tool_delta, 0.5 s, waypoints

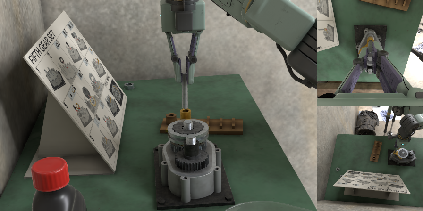R 34 330 942, -1 100 0, 100 1 4, 9. Base. Camera 527, -2 39 92, 100 5 0

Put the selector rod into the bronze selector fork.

R501500509500500500497 B500500500
